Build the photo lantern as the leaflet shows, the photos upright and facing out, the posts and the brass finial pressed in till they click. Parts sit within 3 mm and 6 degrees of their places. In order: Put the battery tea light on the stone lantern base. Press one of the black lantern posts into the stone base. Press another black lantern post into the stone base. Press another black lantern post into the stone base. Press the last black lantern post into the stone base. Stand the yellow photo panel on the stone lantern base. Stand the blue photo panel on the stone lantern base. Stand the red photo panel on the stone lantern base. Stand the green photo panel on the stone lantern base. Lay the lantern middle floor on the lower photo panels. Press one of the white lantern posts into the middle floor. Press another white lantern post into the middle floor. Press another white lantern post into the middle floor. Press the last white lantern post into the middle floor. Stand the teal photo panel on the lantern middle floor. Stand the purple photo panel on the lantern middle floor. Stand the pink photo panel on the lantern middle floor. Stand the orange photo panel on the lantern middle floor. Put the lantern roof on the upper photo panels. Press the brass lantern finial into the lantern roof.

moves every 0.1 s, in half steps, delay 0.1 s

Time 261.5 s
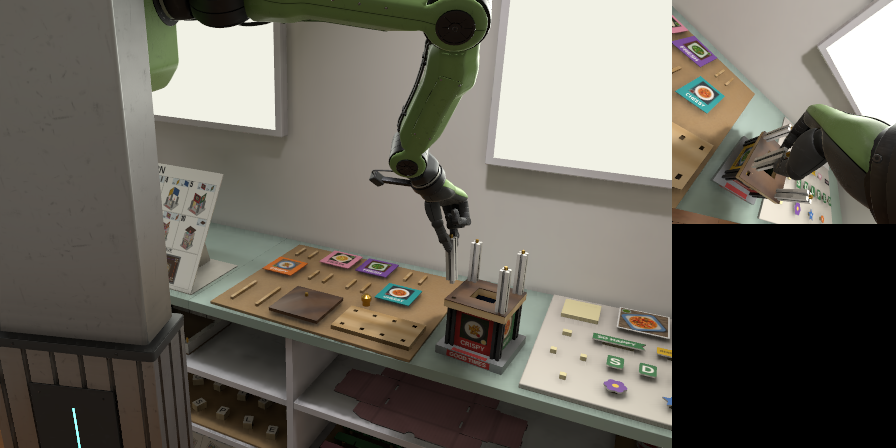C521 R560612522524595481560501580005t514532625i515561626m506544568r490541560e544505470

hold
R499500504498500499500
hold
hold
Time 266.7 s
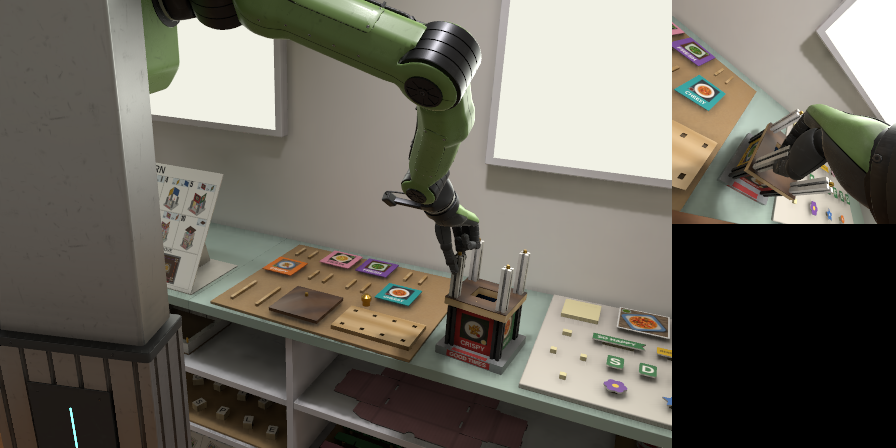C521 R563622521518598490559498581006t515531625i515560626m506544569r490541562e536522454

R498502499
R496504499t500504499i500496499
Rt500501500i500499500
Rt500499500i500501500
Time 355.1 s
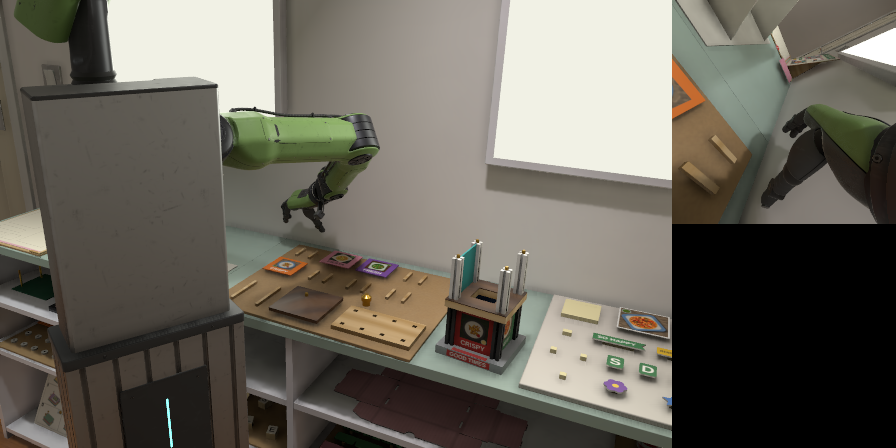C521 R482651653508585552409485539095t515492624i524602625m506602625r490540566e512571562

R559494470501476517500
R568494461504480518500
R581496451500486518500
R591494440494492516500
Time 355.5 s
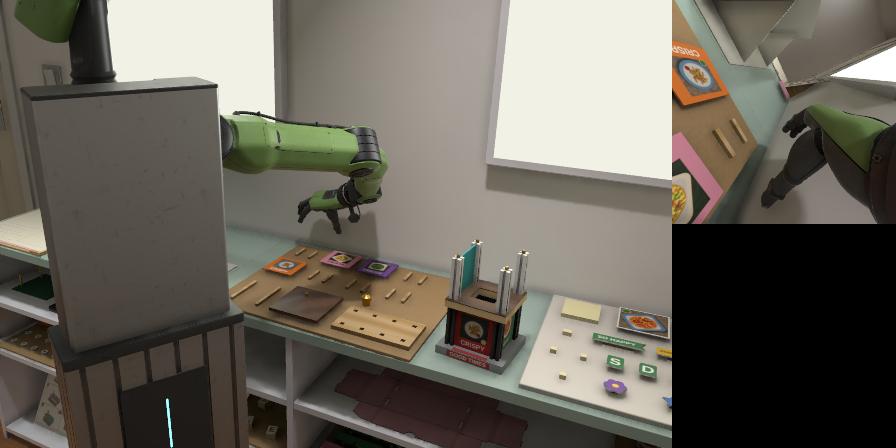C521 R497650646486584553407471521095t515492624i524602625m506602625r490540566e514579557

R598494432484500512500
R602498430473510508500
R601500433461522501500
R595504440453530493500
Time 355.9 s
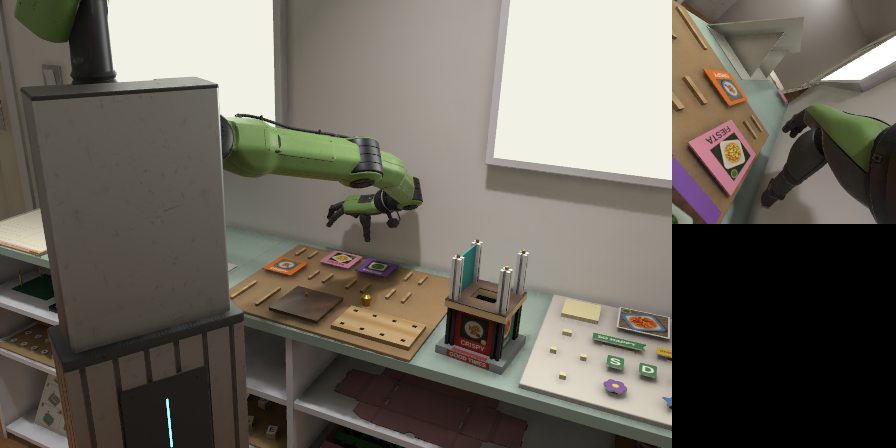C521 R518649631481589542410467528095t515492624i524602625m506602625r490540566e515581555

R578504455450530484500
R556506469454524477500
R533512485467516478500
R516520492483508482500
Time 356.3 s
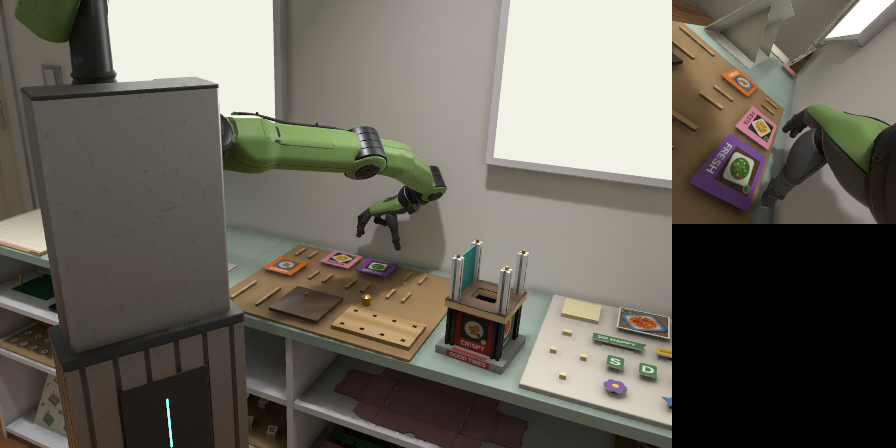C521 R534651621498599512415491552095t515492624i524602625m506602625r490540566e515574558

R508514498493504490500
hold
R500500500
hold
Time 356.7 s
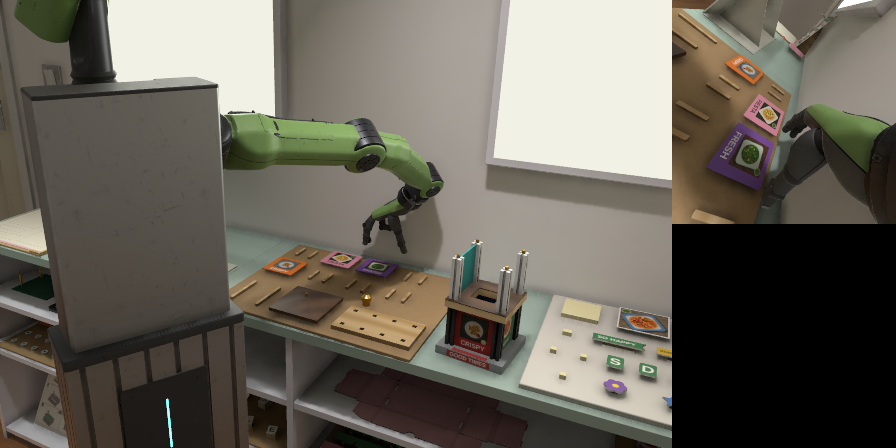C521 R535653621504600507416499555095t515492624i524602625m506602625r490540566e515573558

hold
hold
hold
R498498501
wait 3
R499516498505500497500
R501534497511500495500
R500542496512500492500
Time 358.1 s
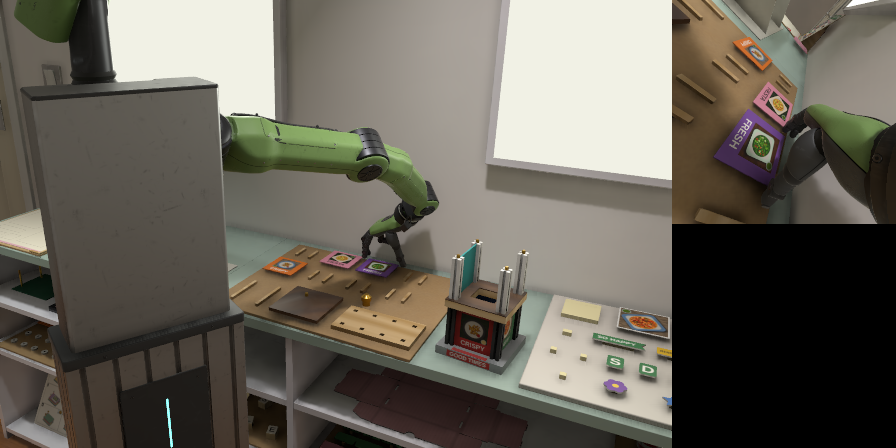C521 R536663620509598518416498555095t515492624i524602625m506602625r490540566e517577554

hold
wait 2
R500500500
Rt500503500i500495500m500496500
Rt500511500i500487500m500488500
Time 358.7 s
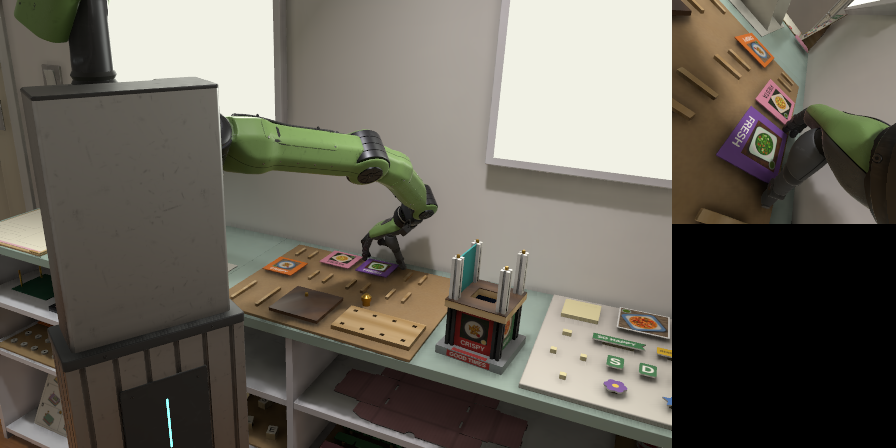C521 R536665621510598519416498555093t515492624i524601625m506601625r490540566e517578553

R500500500500500500500i500488500
Rt500506500i500499500m500495500
Rt500497500i499497501
Rt500503501i499494501m500499500r500500499
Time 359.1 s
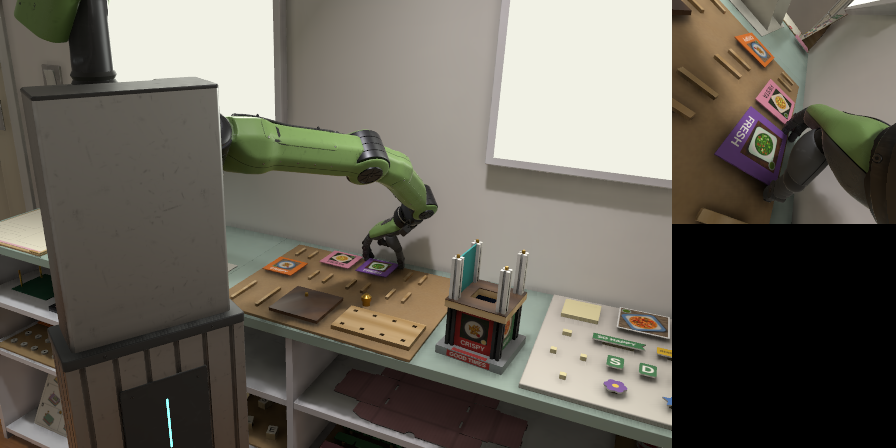C521 R536665621510598519416498555082t515497625i524596625m506591625r490540566e517578553

Rm500498500r500500497
Rt501507501i500496500
Rr500500497
Rr500500497
hold
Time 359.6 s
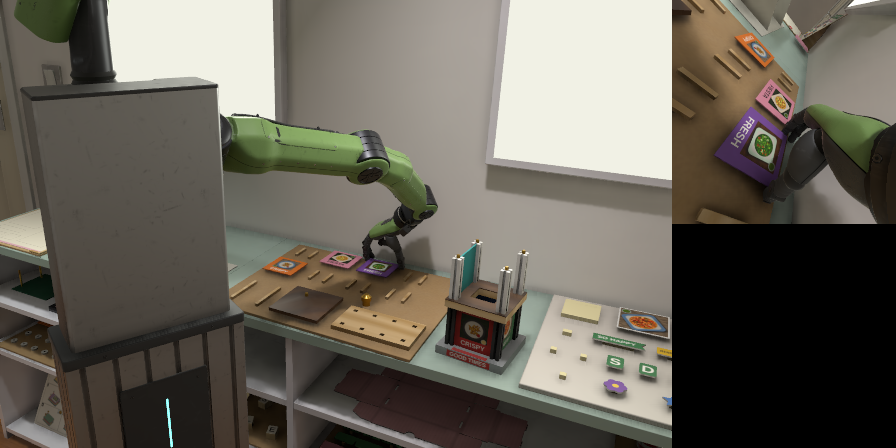C521 R536665621510598519416498555080t515497625i524594625m506590625r490540562e517578553

R500496500t500505501r500501498
R501480502493500503500
R497462504490500507500
R477464517498496514500
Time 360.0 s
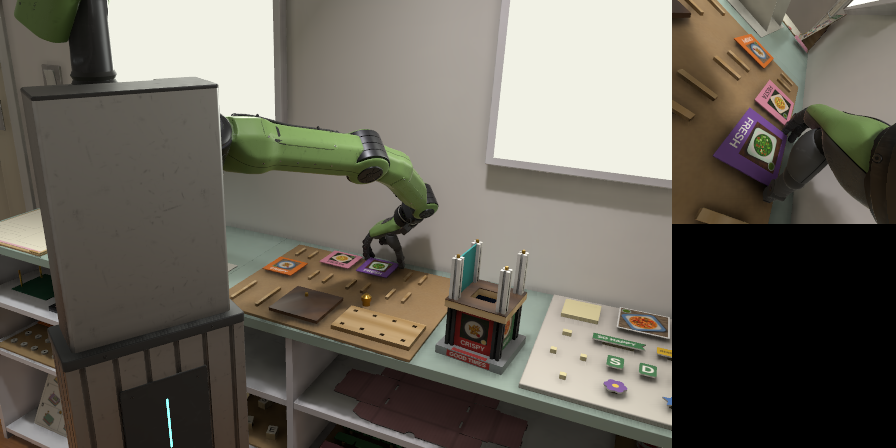C521 R536662621509598516416498555080t515497625i524595625m506590625r490541560e516576555

R450476530509496520500
R423482547518494525500
R405482560523492525500
R394480565523492520500
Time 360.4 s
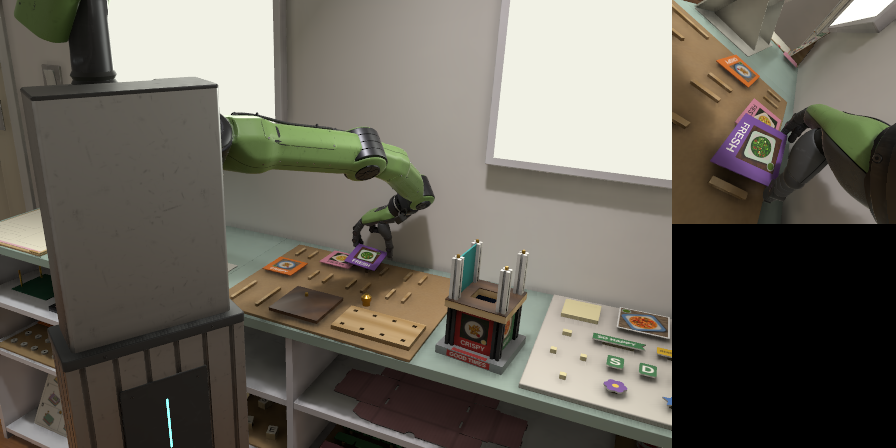C521 R523656629493597524416482551080t515497625i524595625m506589625r490541560e515578556

R390480567519494513500
R386482569516498506500
R387482566514504498500
R396482560513508490500
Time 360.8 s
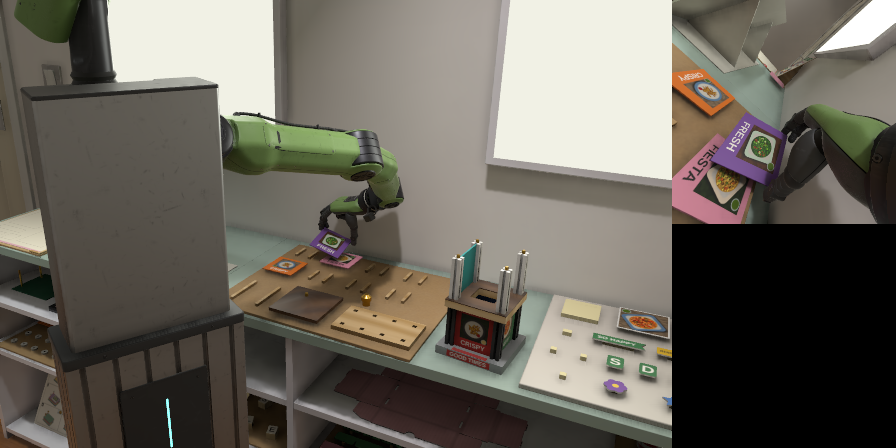C521 R502653642485592535416469545080t515497625i524595625m506590625r490541560e514578558

R405480551511510481500
R419482540510512475500
R433484531509514472500
R448488522510518473500
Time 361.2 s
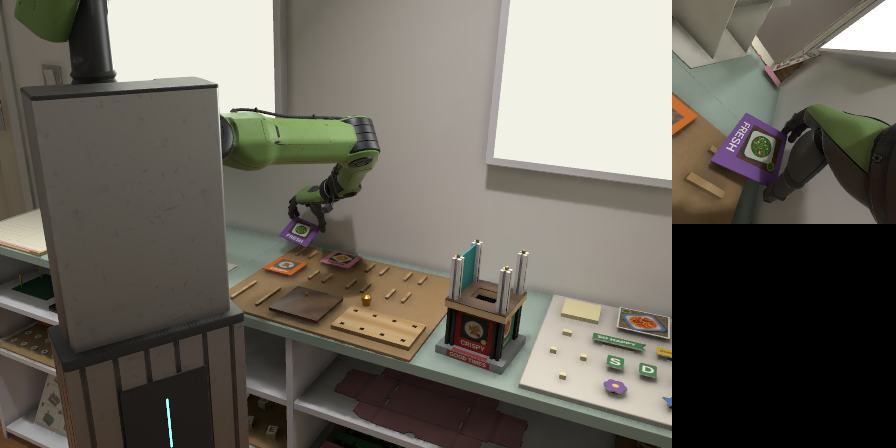C521 R480648653502590544416478550080t515497625i524595625m506589625r490541560e511568564

R459488512511522477500
R472490502512526479500
R483490492513528481500
R493490486513532485500
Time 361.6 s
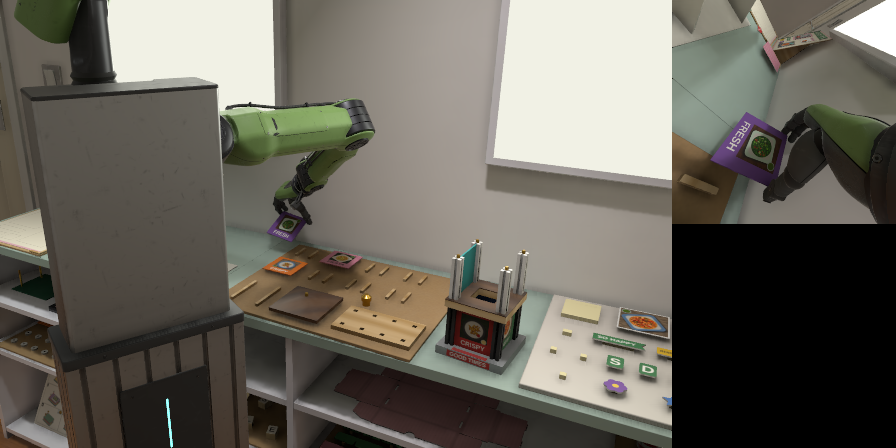C521 R473646656525584548423487562080t515497625i524595625m506589625r490541560e509563567

R504490480515536489500
R514490474515540489500
R522488467515542489500
R530486460515542489500
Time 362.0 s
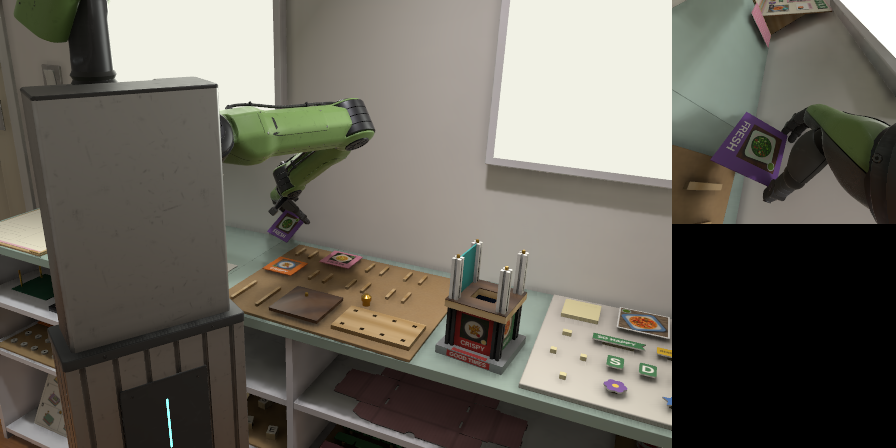C521 R476643651545576547441486580080t515497625i524595625m506589625r490541560e509564567

R539484451514544487500e507514490
R550484441513546485500e504506494
R555484434514546482500e504506494
R564486424513548481500e507516490
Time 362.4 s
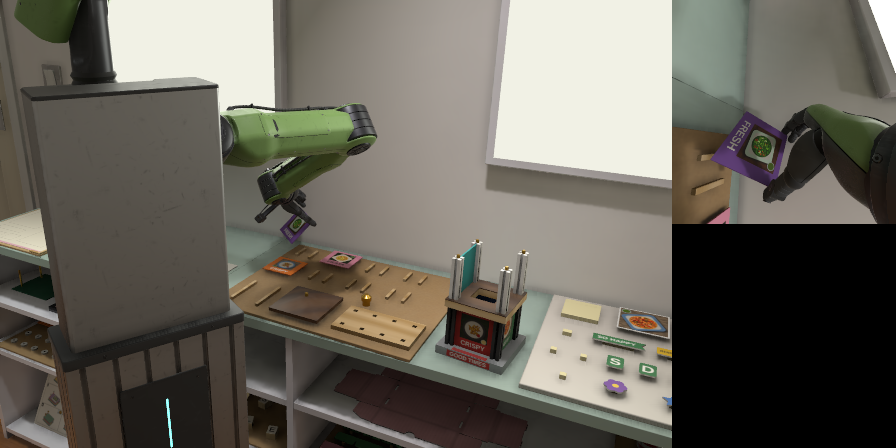C521 R485640640565567536468481593080t515497625i524595625m506589625r490541560e510567565

R573486415511550477500
R579484410510550475500
R578484408510548473500
R564486424507540477500
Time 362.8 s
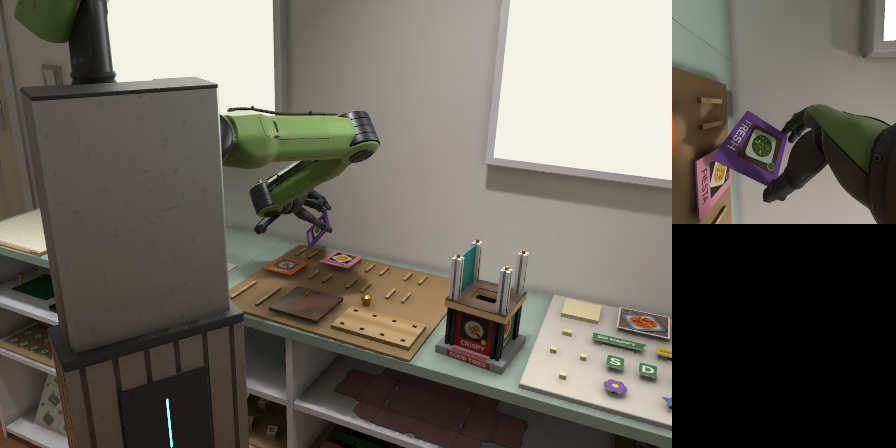C521 R501637621584552515498474597080t515497625i524595625m506589625r490541560e513571562

R547490445503530483500t502505501i499495501r500501499
R526494470502516490500
hold
R502498499
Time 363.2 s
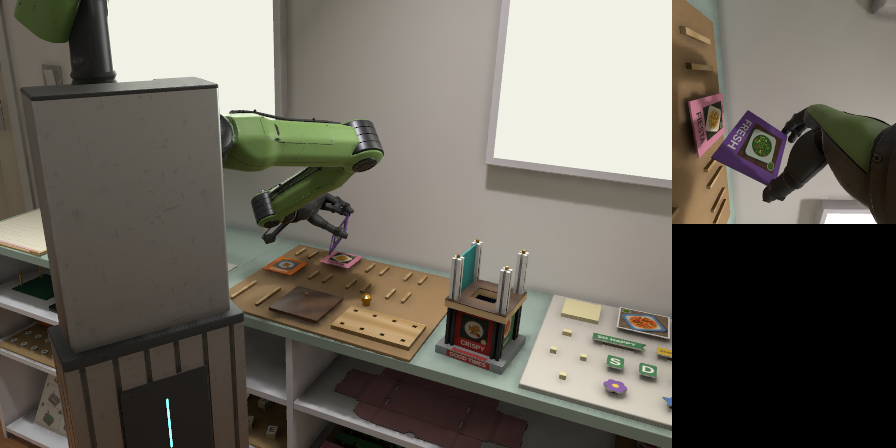C521 R509635611590543502512471595080t516497625i524595625m506589625r490542559e514573560

hold
Rt499505501
hold
R500498500
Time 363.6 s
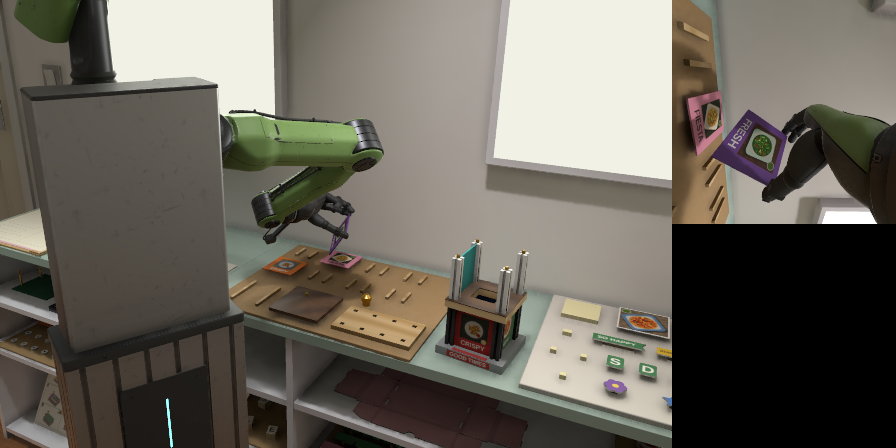C521 R510635611590543502512471595080t515497625i524595625m506589625r490542559e514573560

R500490500e502492499
R500478500e502480499
R499468498e500468500
R499458498e500462500
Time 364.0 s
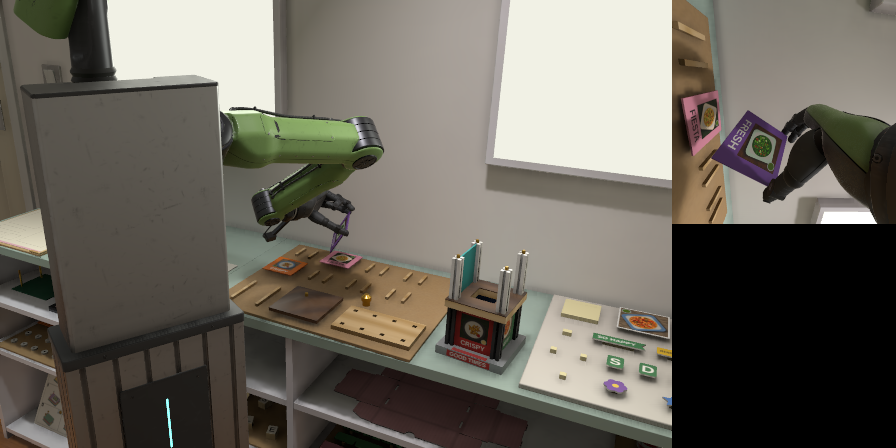C521 R510631611590543501512471595080t515497625i524595625m506589625r490542559e514570559

R500450500e500456500
R502442499e500454500
R502444499e500456500
R502450499e500456500
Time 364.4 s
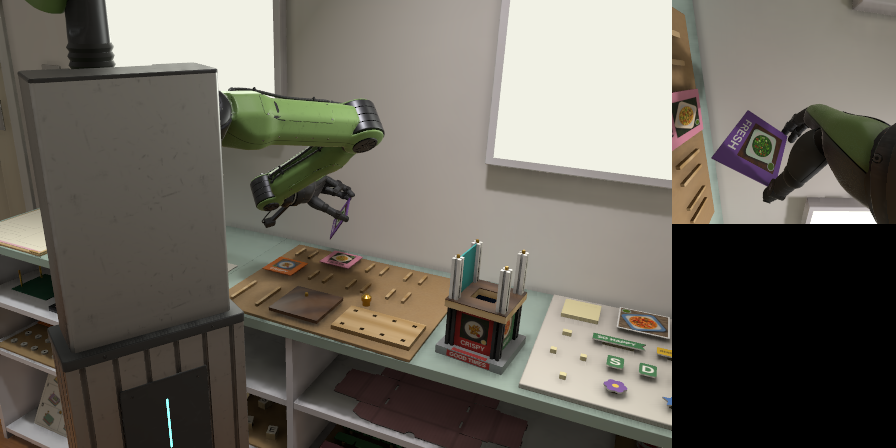C521 R509621611591542501513470595080t515497625i524595625m506589625r490542559e514560560

R502450499e500456500
R502452499e500456500
R502452499e500456500
R503452496e500456500
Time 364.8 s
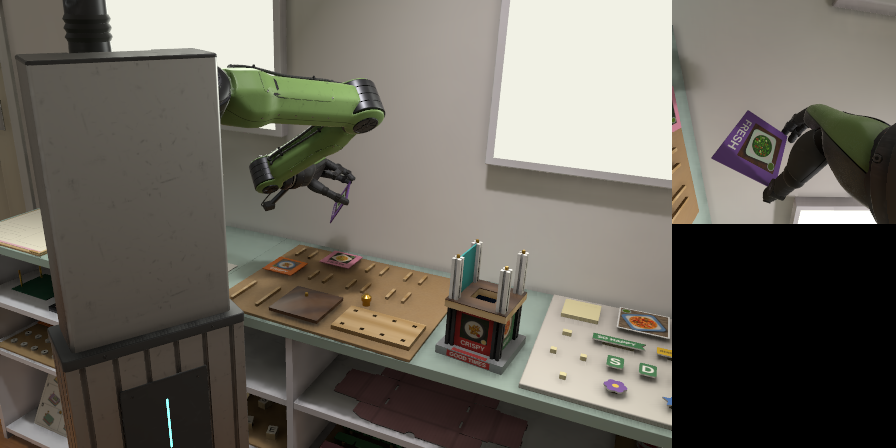C521 R509611611591542501513471595080t515497625i524595625m506589625r490542559e514550560

R501450497e500456500
R502450499e500456500
R502450499e500456500
R502454499e500456500
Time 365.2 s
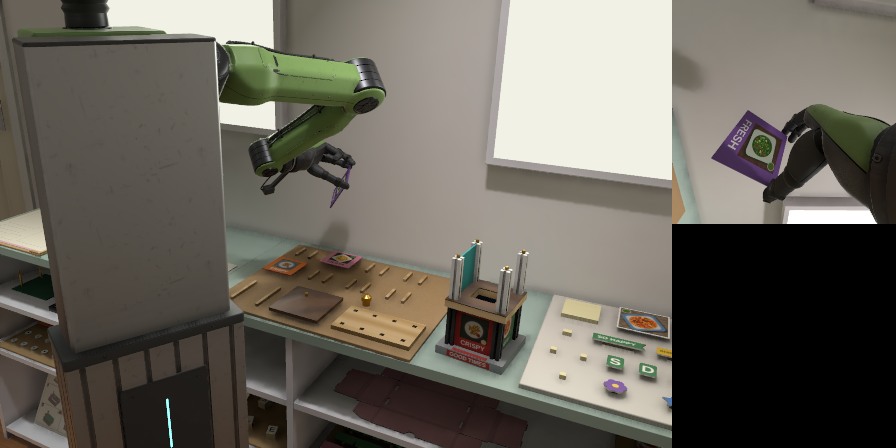C521 R509601611591542501513470595080t515497625i524595625m506589625r490542559e514540560

R502452499e500456500
R502450499e500456500
R502450499e500456500
R501452497e500456500
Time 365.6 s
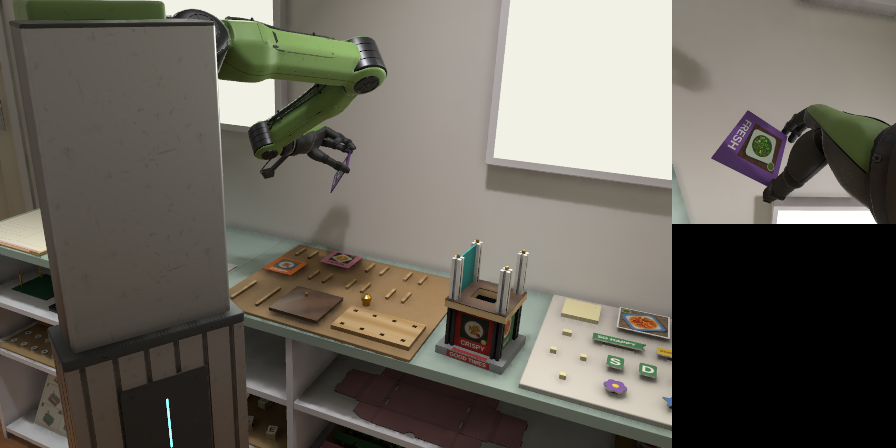C521 R509591611591542501513470595080t515497625i524595625m506589625r490542559e514530560

R501458497e500456500
R502466499e501458497
R502478499e502474499
R502490499e500490500
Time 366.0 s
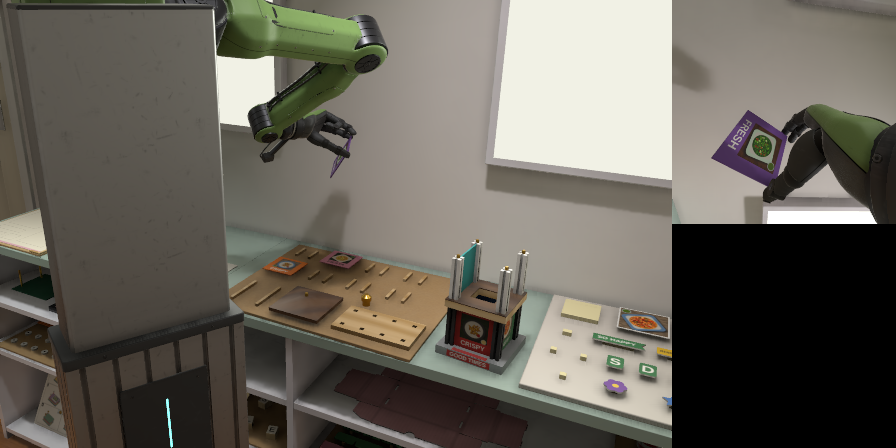C521 R510583611590543501512471595080t515497625i524595625m506589625r490542559e514521559

hold
R498498501
hold
hold
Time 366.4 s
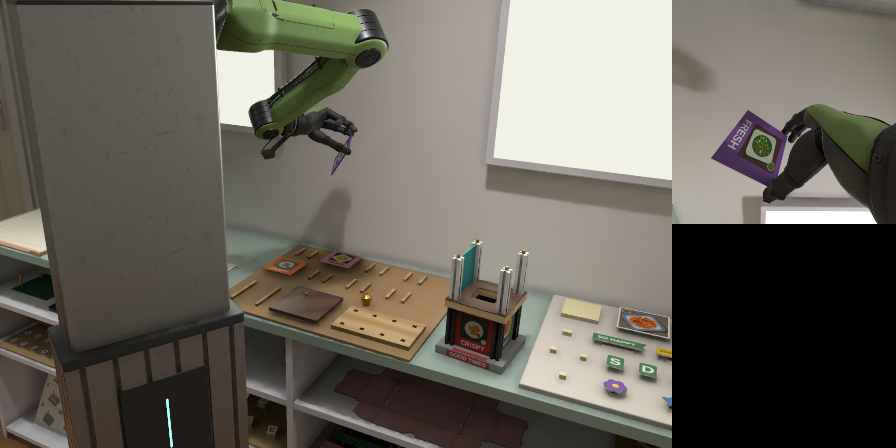C521 R510582611590543501512471595080t515497625i524595625m506589625r490542559e514521559

B500500501
B500500506
B500500517
B500500532
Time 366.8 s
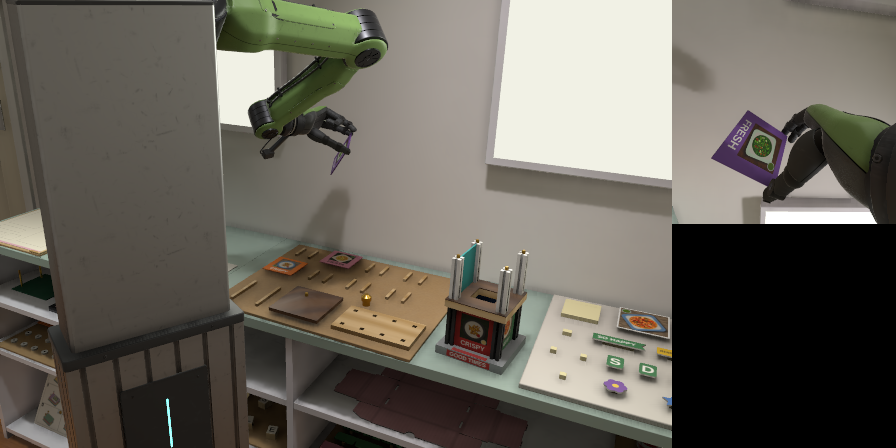C521 R508582612590543503511471595080t515497625i524595625m506589625r490542559e512521561

R496498502 B500500545
B500500557
B500500565
R498500501 B500500572
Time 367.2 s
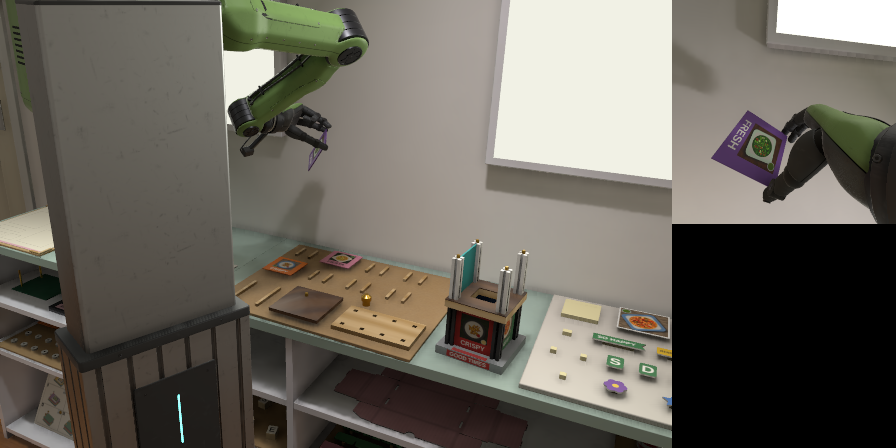C521 R491582622589543513500471596080t515497625i524595625m506589625r490542559e502521571

B500500575
B500500575
R498498498 B500500572
B500500567
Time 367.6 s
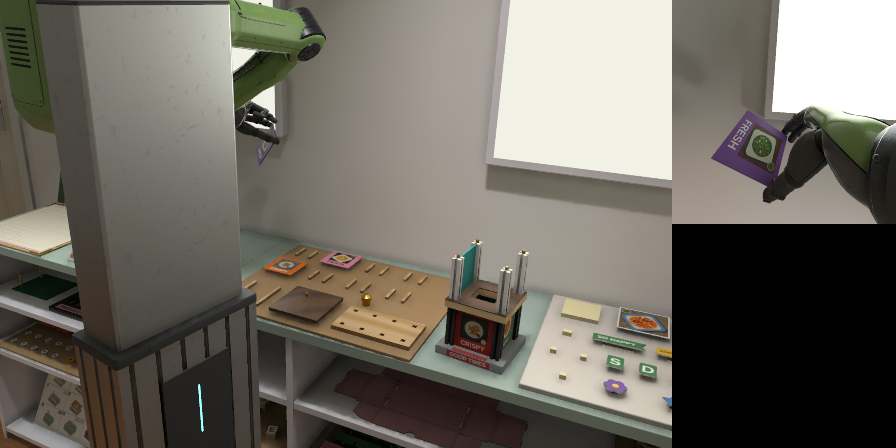C521 R453582635583543534477471593080t515497625i524595625m506589625r490542559e473521590

B500500560
B500500549
B500500536
R502502500 B500500522
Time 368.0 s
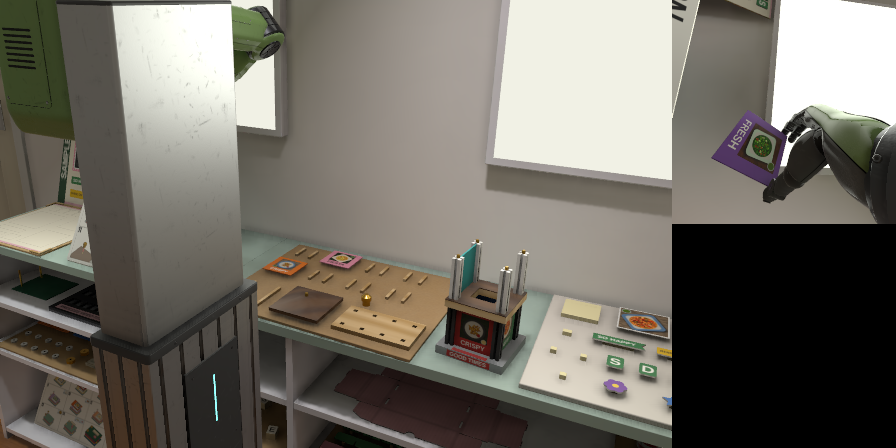C521 R426582639577543548462471588080t515497625i524595625m506589625r490542559e455521597

B502500509
R504500499 B511500501
B526500498
B540500499
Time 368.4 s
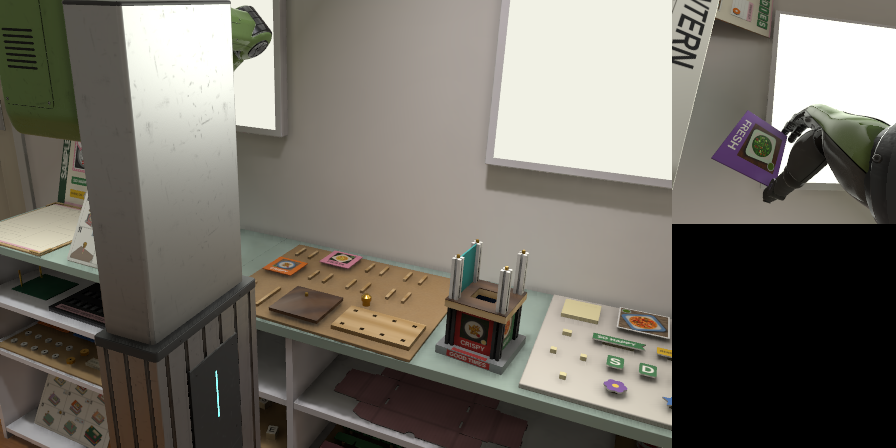C521 R421582640575543550460471587080t515497625i524595625m506589625r490542559e449521600

B546500499
B542500500
Rt499506500i500496500 B529500499
B512500499
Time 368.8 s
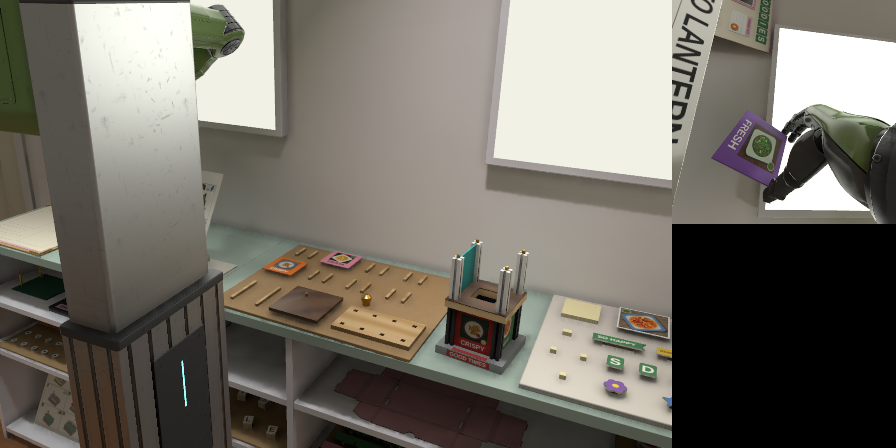C521 R402582648576543550459471587080t515497625i524595625m506590625r490542559e433521607

B502500495
B499500489
Rt501504501i500495501 B499500480
R494502503 B500500473
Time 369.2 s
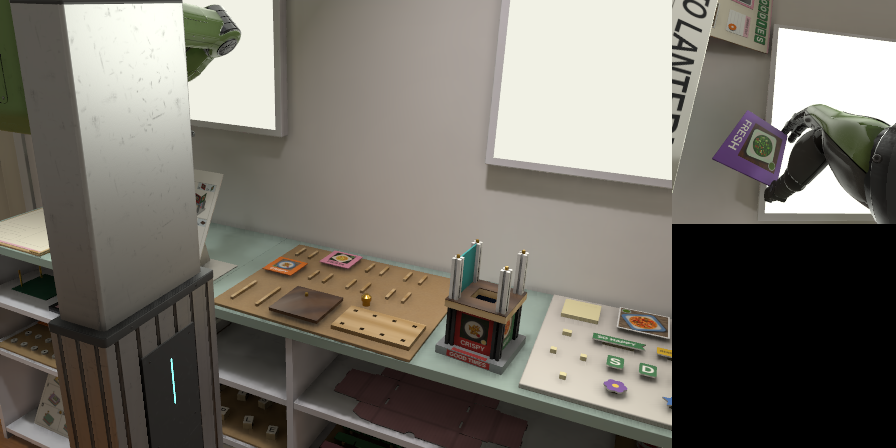C521 R406582647576543548462471588079t513498625i524595625m506589625r490542559e437521606

R498502502 B500500466
Rt501506501i499494501m500498500 B500500459
B500500451
R502498498500502500500 B500500445
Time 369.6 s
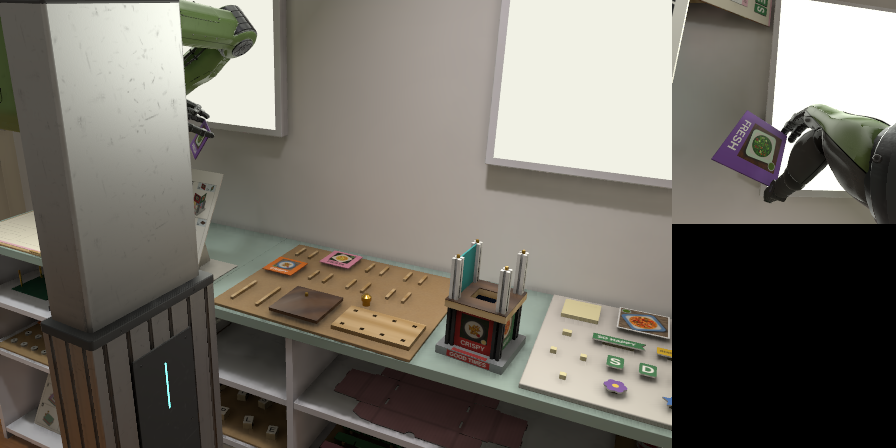C521 R423582646581543539471471591079t514497625i524595625m506589625r490542559e451521600

R500500500 B500500440
B500500435
B500500429
B500500425
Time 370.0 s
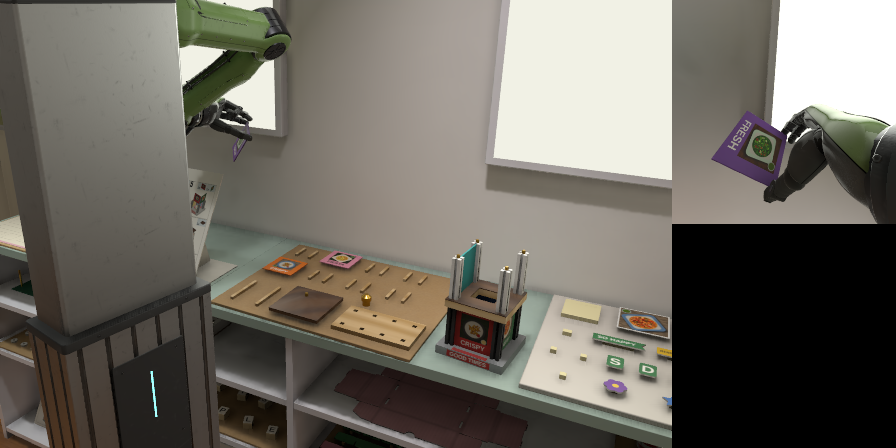C521 R449582640587543525487471595079t514497625i524595625m506588625r490542559e467521591

B500500422
R499500498 B500500420
B500500417
Rt502506501i499494500 B500500416
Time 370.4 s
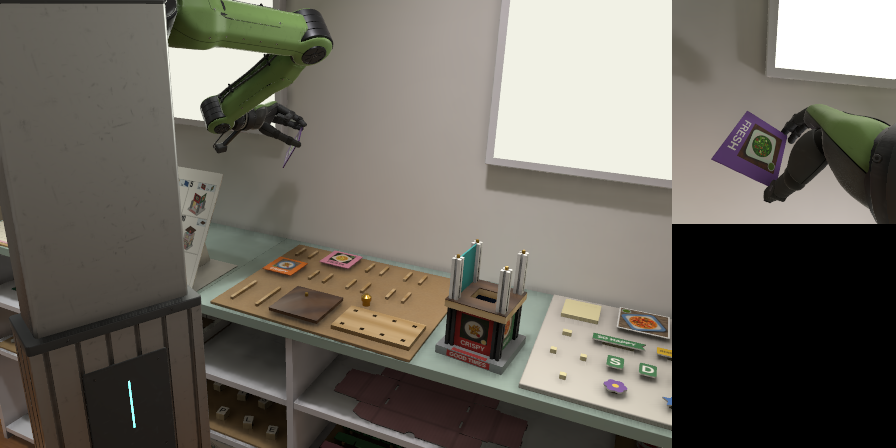C521 R487582621590543502512471595079t514497625i524595625m506588625r490542559e495521567

B500500414
B500500414
B500500415
B500500417
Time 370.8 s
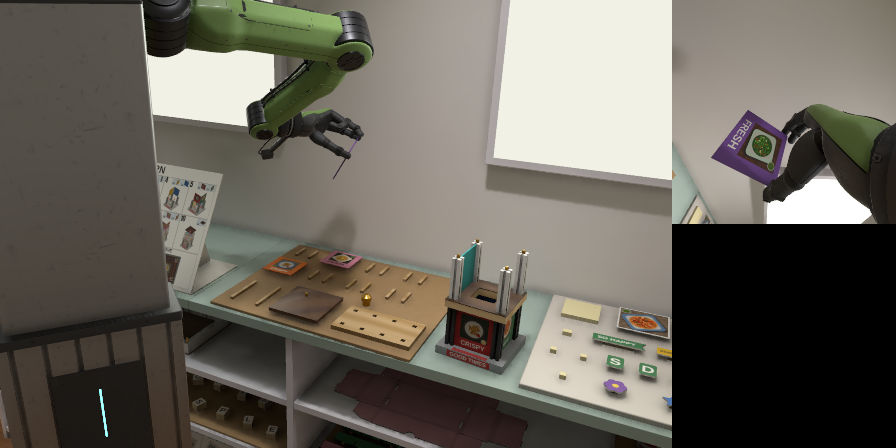C521 R519582594588543479535471589079t515497625i524594625m506588625r490542559e513521539

B500500419
B500500421
B500500425
B500500429
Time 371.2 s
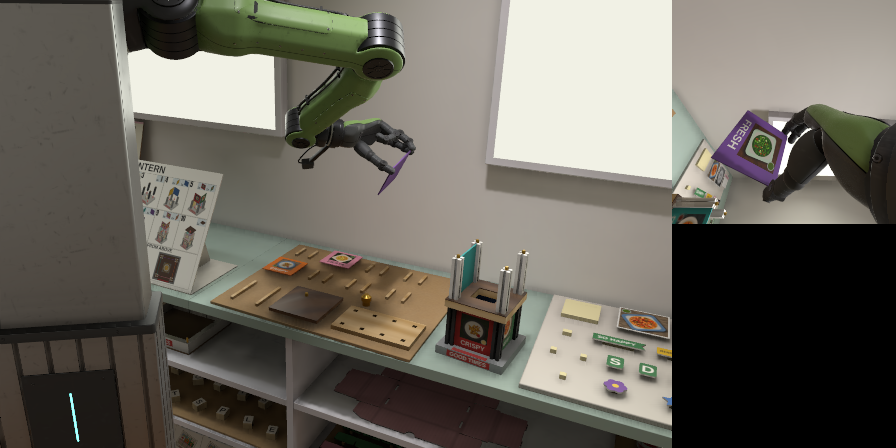C521 R542582562580543459555471578079t515497625i524594625m506588625r490542559e522521511

B500500434
B500500439
B500500445
Rt499507501i500494501 B500500451
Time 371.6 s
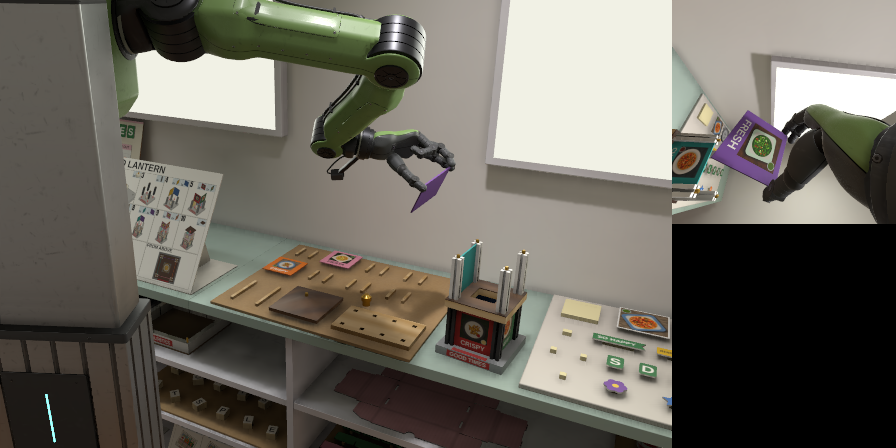C521 R554582533571543444569471566079t515497625i524594625m506588625r490542559e525521488

R499498502 B500500457
B500500465
B500500472
B500500480
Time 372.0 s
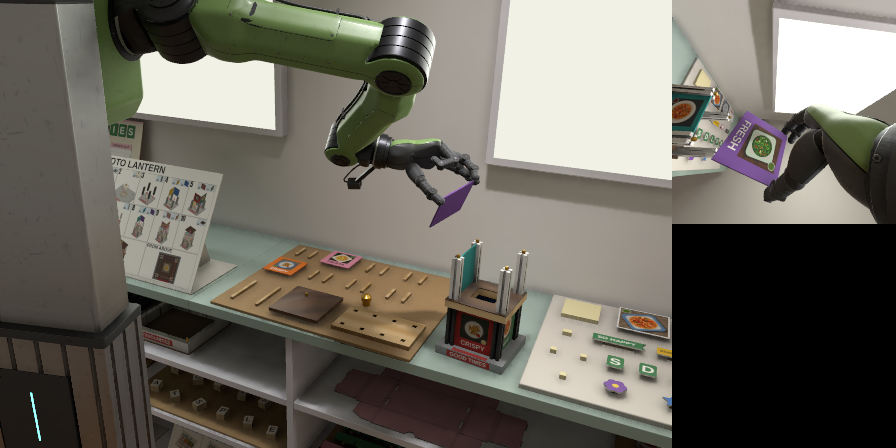C521 R559582514564543436577471557079t514497625i524595625m506588625r490542559e525521473

Rt502506501 B500500487
R499498504
hold
hold
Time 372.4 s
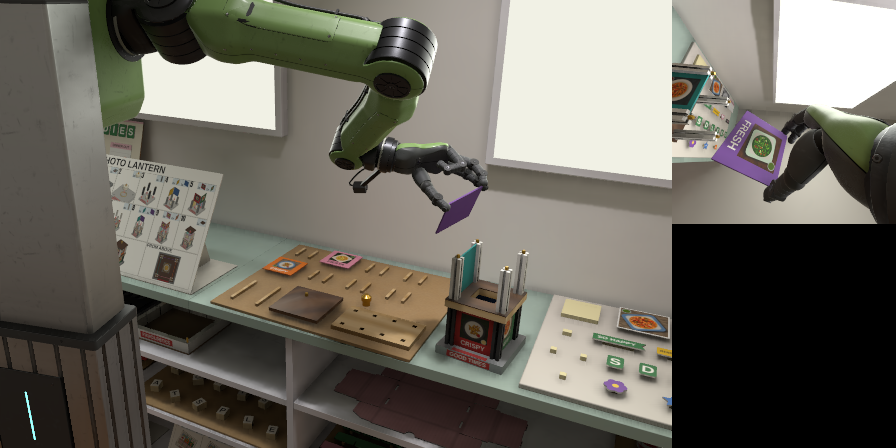C521 R560582509562543434579471555079t515497625i524595625m506588625r490542559e525521470

hold
hold
R512512483502512501500
R526524464503528503500
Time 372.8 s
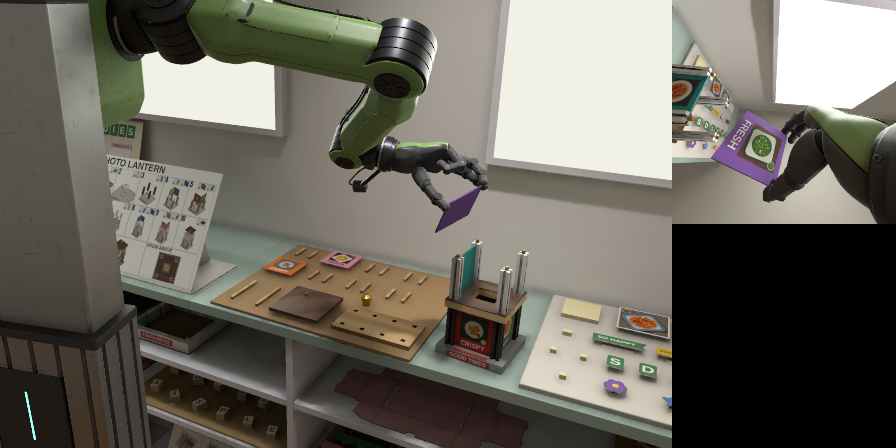C521 R560582509561543434579471554079t515497625i524595625m506588625r490542559e524523469

R540538446505544504500
R546548435507556504500
R546554435506562506500
R540554441506564508500
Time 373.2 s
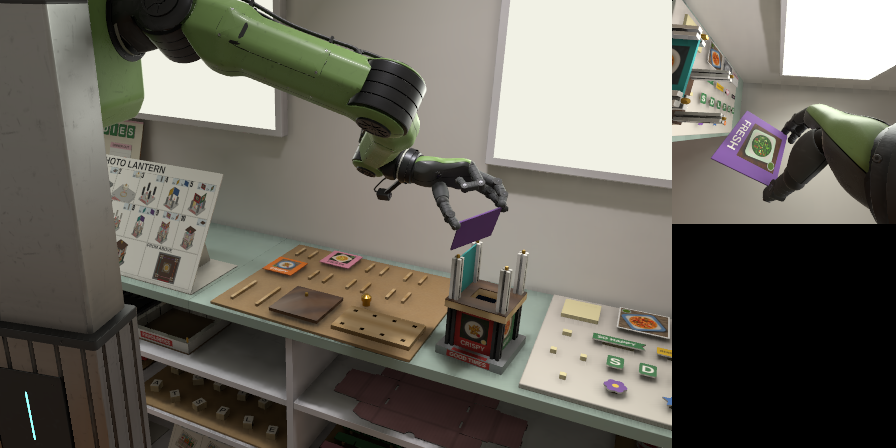C521 R566589498538548421592472528079t515497625i524595625m506588625r490542559e519537465

R531552455510562509500
R522552469513560511500
R511548485515556511500
R503544497518554510500
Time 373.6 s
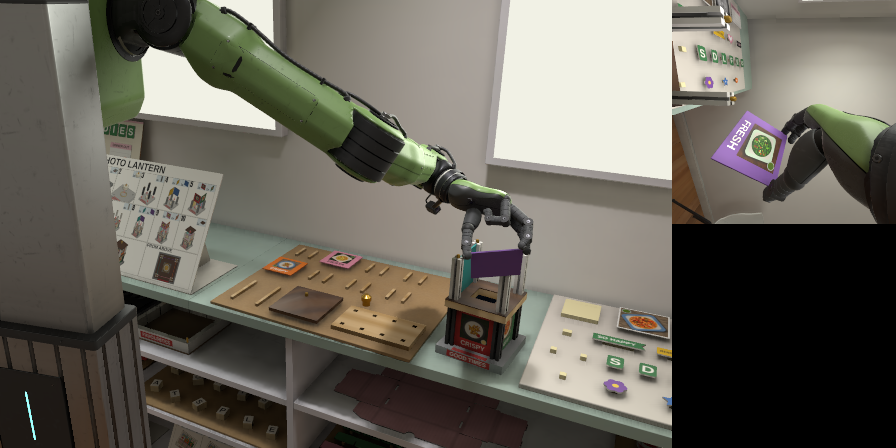C521 R572603488490556418595481475079t515497625i524595625m506588625r490542559e513557478

R501536509519548506500
R501526517518538504500
R509504524515522499500
R516486530514508494500
